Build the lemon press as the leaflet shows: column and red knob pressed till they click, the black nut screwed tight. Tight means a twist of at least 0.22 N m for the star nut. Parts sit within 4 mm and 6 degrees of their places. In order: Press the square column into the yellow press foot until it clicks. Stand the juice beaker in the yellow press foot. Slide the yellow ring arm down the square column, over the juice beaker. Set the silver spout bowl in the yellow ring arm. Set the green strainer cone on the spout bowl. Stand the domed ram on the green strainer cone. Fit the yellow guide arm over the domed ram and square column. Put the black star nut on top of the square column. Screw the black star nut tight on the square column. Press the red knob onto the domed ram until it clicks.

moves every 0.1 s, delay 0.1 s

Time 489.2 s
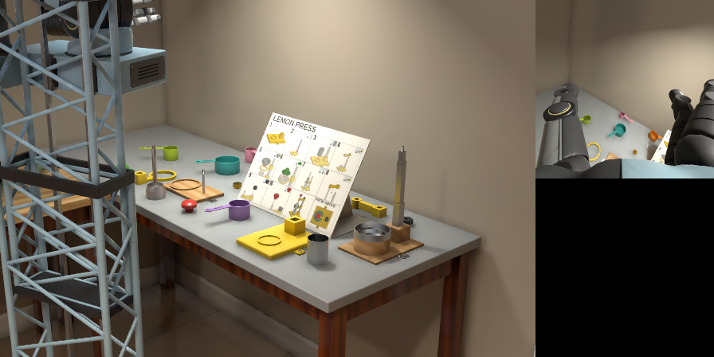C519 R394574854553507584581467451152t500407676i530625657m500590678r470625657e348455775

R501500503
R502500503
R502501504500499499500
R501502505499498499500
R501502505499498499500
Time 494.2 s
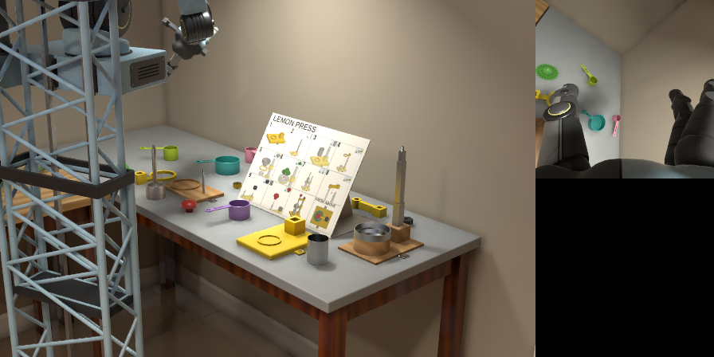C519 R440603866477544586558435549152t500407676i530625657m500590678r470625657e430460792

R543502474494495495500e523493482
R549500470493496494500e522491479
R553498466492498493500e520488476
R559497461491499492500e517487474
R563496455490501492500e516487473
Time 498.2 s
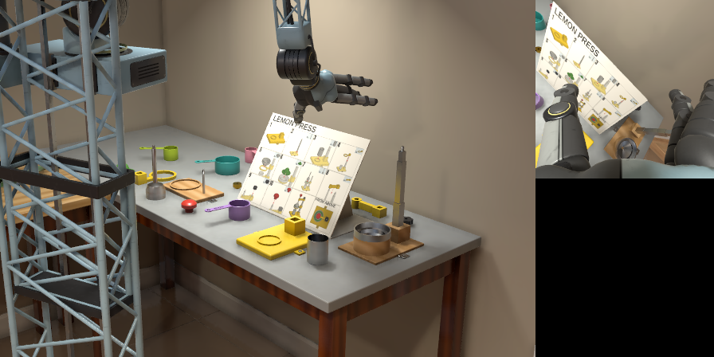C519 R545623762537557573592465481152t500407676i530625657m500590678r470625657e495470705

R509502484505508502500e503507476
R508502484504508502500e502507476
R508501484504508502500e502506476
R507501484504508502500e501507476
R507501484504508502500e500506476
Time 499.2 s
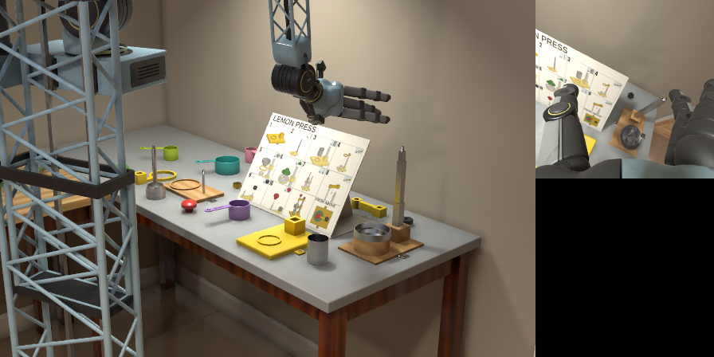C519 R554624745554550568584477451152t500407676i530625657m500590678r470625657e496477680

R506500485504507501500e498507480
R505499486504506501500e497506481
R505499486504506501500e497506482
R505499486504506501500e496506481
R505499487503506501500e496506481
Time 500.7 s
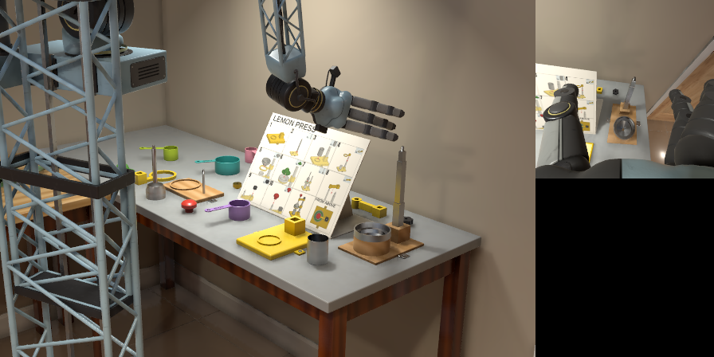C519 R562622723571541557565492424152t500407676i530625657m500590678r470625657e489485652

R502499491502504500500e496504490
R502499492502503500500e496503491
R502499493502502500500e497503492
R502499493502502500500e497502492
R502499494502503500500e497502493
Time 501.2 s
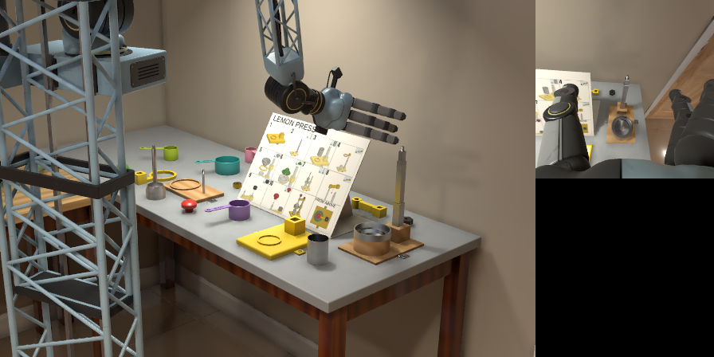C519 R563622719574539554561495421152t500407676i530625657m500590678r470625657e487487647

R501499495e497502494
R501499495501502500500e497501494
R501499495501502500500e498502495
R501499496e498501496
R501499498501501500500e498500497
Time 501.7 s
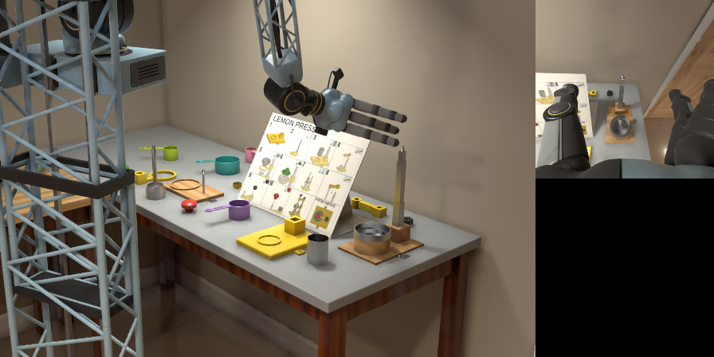C519 R564622716576538552558496419152t500407676i530625657m500590678r470625657e485488645

R500499499e499500498
R500499499e499500498
Re499500498
hold
hold
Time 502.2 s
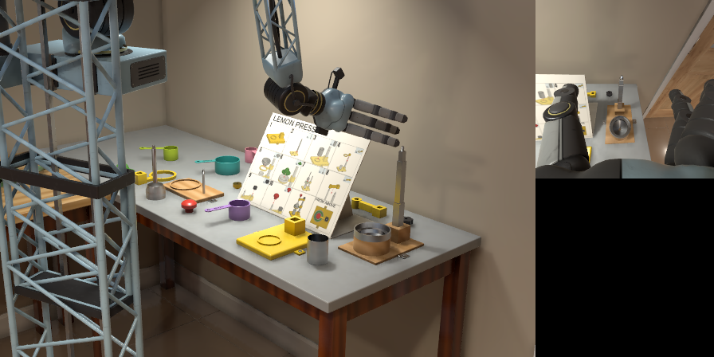C519 R564621716577538552557497418152t500407676i530625657m500590678r470625657e485488643

R501507501t500503500m500497500e508502509
R503515502500501500500t500506500m500494500e517507517
R506523504t500509500m500491500e520516513
R507528505t500510500m500490500
R508535505t500510500m500490500
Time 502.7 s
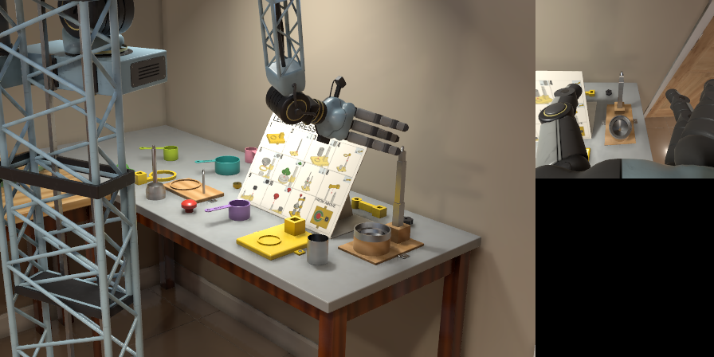C519 R566628717577538552557497418145t500415676i530625657m500582679r470625657e490491648

R509542507t500509499m500489499
R511546508t500507499m500490499
R513546509t500506499m500490499
R513543510t500506500m500490500
R513540511t500507500m500489500
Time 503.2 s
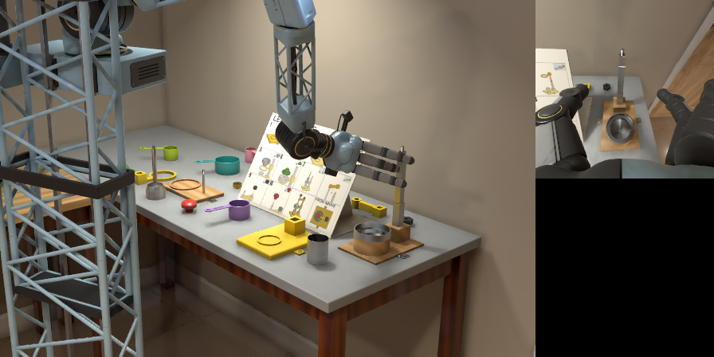C519 R572651721577538552557497418117t500426676i530625657m500567678r470625657e502514649

R513533510t500508500m500488500
R512525508t500509500m500488500
R511517507t500509500m500488500
R508511506t500509500m500488500
R504504504t500509500m500488500
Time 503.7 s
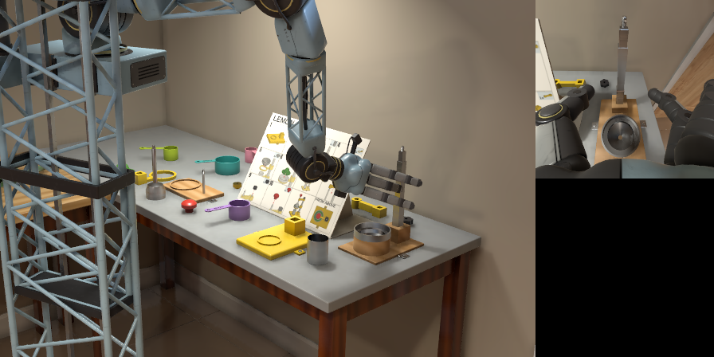C519 R579666725577538552557497418090t500437676i530625657m500550678r470625657e508530653

Rt500509500m500488500
R500499500t500509500m500488500
Rt500509500m500495500
Rt500510500m500495500
Rt500511500m500497500
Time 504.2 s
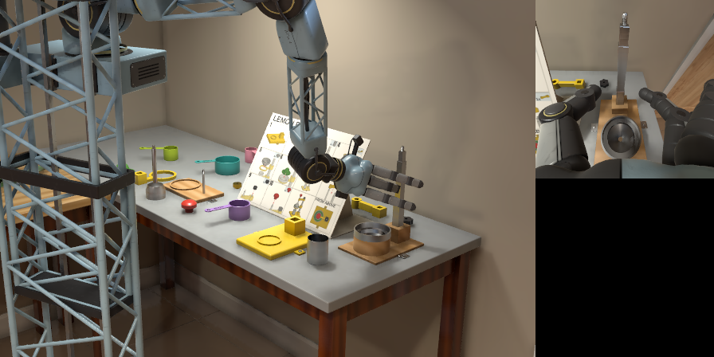C519 R579667726577538551557497418062t500450676i530625657m500535678r470625657e509531654

Rt500512500
Rt500512500m500498500
Rt500504499i500499501m500494499r500499501
Rt500516496i500495505m500473492r500495505
R501500501t500502500i500499500m500500501r500499500
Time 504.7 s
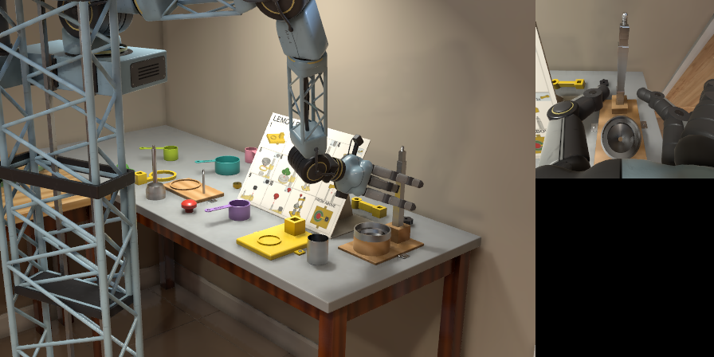C519 R579666726577538551557497418045t500462676i530625657m500530677r470625657e509531654

R504502504t500501500i500501499m500503501r500501499
R508505509t500498502m500515504
R513508514500499501500t500500501
R516509517
R517509518
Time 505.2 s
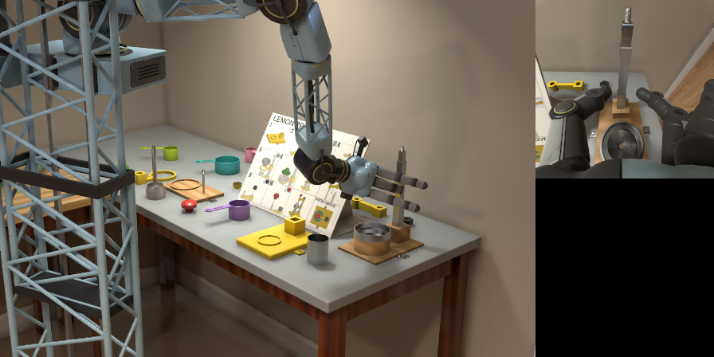C519 R584669730576538552557497418042t500466676i530625657m500531678r470625657e511534656

R516509517t500502500m500498500
R513507513500500500500t500505500m500495500
R509505509t500505500
R504502504t500505500m500495500
Rt500505500m500495500
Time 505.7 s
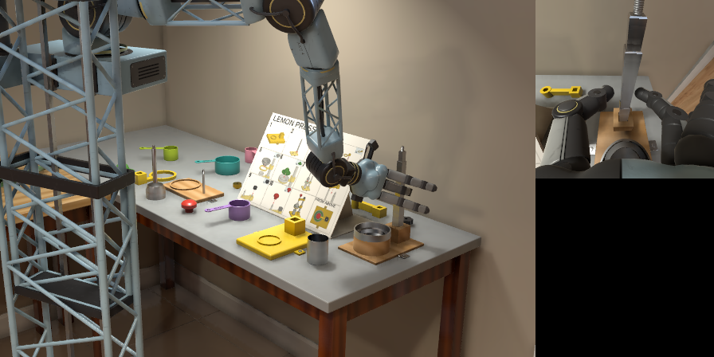C519 R591673737576538553558498418034t500470676i530625657m500527678r470625657e514539663

R500500500t500501500m500499500
R500500500t500509497i500496503m500486495r500496503
Rt500501500i500499500m500499500r500499500
Rt500504500m500497500
Rt500502501i500502498m500506502r500502498
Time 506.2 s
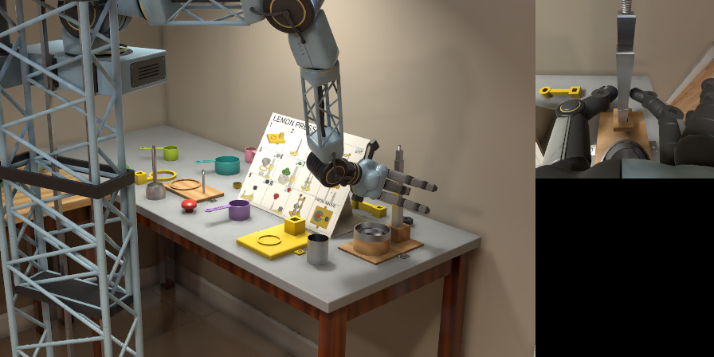C519 R591673737576539552558498418022t500475675i530623658m500520677r470623658e514539663

Rt500503501i500502499r500502499
Rt500504501
Rt500504500
Rt500505500
Rt500505500
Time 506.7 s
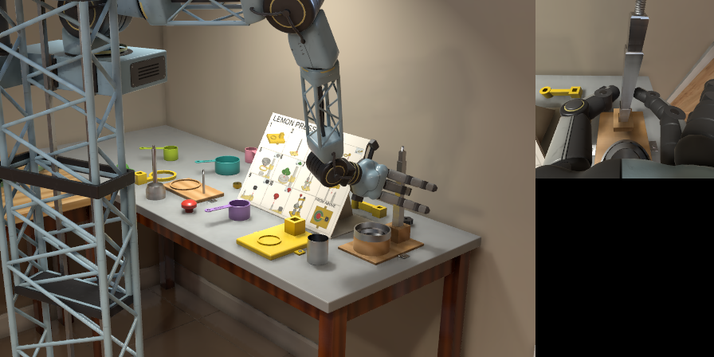C519 R591673737576539552558498418021t500480676i530625657m500524678r470625657e514539663

Rt500505500
Rt500504498i500499501m500493498r500499501
Rt500519491i500495504m500470487r500495504
Rt500532481i500493506m500450471r500493506
Rt500538475i500493506m500444461r500493506
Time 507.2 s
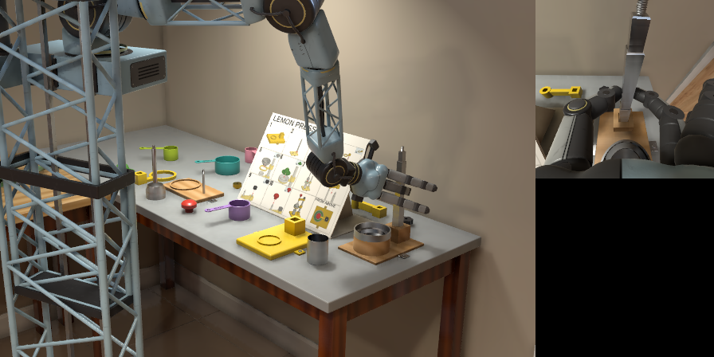C519 R591673737576539552558498418012t500485675i530622659m500520677r470622659e514539663

Ri500492506m500446463r500492506
Rt500537476i500492506r500492506
Ri500492506r500492506
Rt500536477i500492505m500445462r500492505
Ri500492505r500492505
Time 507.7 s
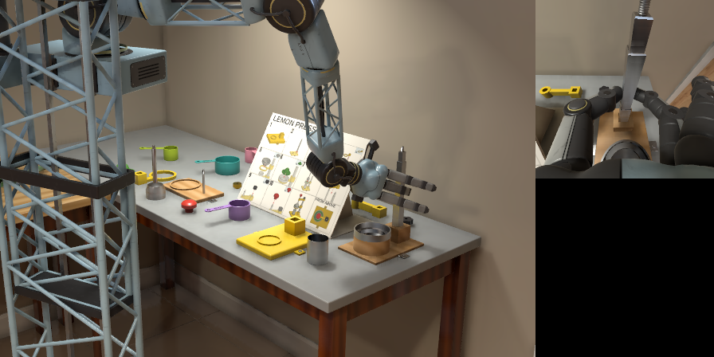C519 R591673737576539552558498418010t500487674i530611668m500520676r470611668e514539663

R500498500i500492505r500492505
R500491500i500492505r500492505
R499482500
R499474500
R499471500
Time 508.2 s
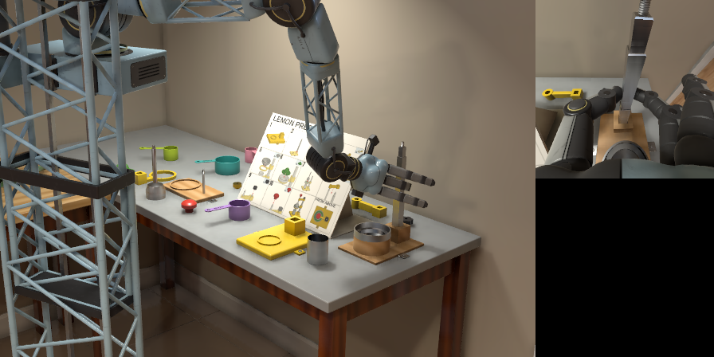C519 R591668737576539552557498418010t500487674i530600675m500520676r470600675e514536663

R497474500
R493479500
R484483500
R473485500
R461486499e492486490
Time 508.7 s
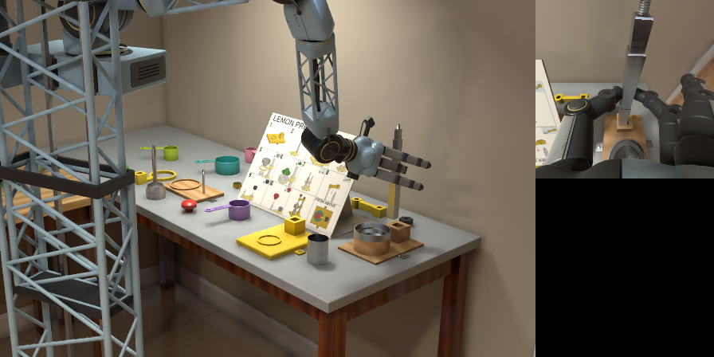C519 R586657737576539552557498418010t500487674i530599675m500520676r470599675e511524662

R452488499500500500500
R447493499
R445498500499501499500
R444503500
R444506499
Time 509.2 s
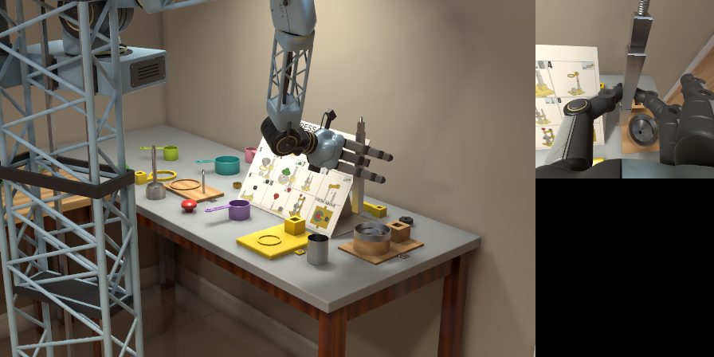C519 R557653737577539550556496417010t500487674i530599675m500520676r470599675e508519657

R444507499
R447507499500500500500
R453506499
R461505500500500500500
R472504500
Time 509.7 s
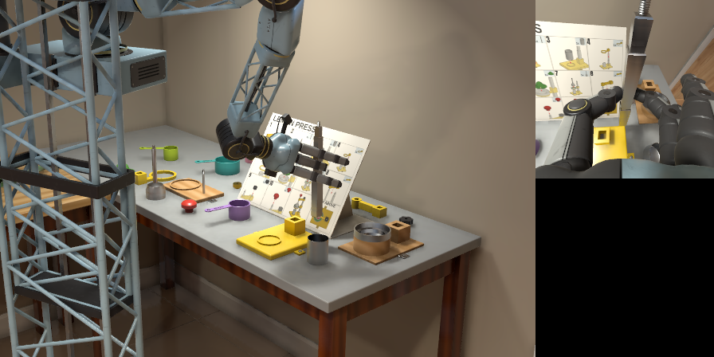C519 R532656737577539550556496417010t500487674i530599675m500520676r470599675e508527654

R481503500
R490501500
hold
hold
hold
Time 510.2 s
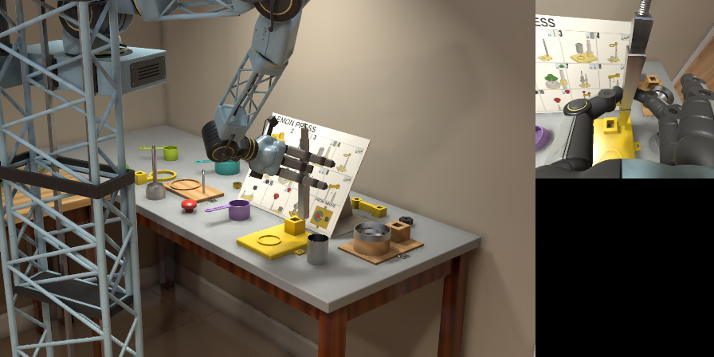C519 R525657737577539550555496417010t500487674i530599675m500520676r470599675e508532652

hold
hold
hold
R496500504
R492500509
R489501513
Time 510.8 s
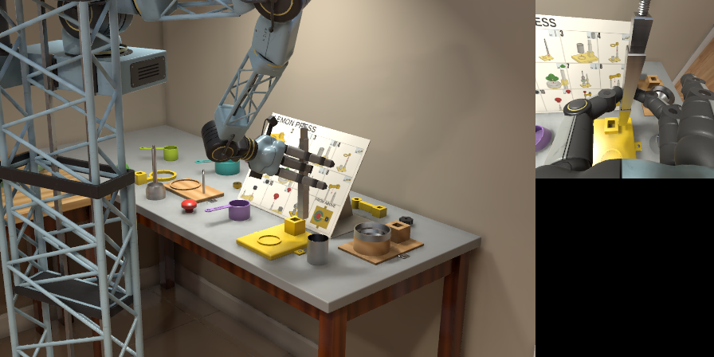C519 R524657738577539550556496417010t500487674i530599675m500520676r470599675e509532653

R489502514e504514504
R491504512
R494504508
R497503504
hold
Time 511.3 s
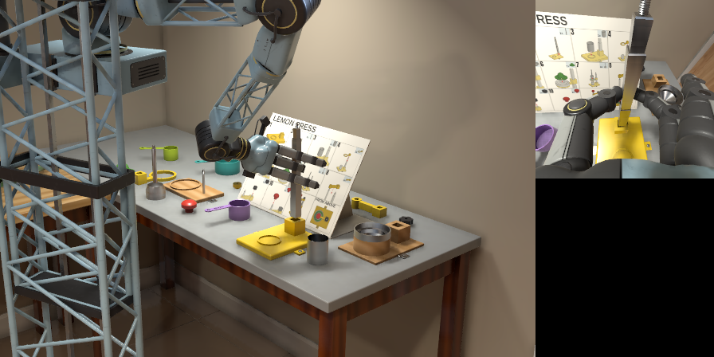C519 R520659744577539550555496417010t500487674i530599675m500520676r470599675e511539655

hold
hold
R499501500
R499502500
R500502500
R500502500
